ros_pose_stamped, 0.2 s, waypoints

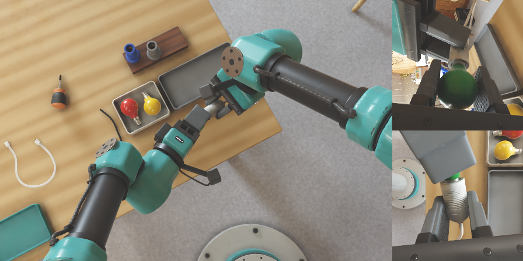R 644 -27 174, -13 56 -82, 96 28 4, 27. L 629 29 190, 52 -78 -34, -15 31 -94, 44. Camera 490 86 964, 15 -6 -99, -36 -93 0
right_pose: {position: {x: 0.6439, y: -0.0268, z: 0.1745}, orientation: {x: -0.566, y: -0.767, z: -0.197, w: 0.230}}
right_gripper: {position: 0.0271}
left_pose: {position: {x: 0.6286, y: 0.0286, z: 0.1898}, orientation: {x: -0.219, y: 0.789, z: -0.545, w: 0.178}}
left_gripper: {position: 0.0435}

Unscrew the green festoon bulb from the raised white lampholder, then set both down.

right_pose: {position: {x: 0.6430, y: -0.0278, z: 0.1742}, orientation: {x: -0.561, y: -0.771, z: -0.195, w: 0.231}}
right_gripper: {position: 0.0003}
left_pose: {position: {x: 0.6295, y: 0.0301, z: 0.1885}, orientation: {x: -0.420, y: 0.743, z: -0.520, w: 0.024}}
left_gripper: {position: 0.0375}
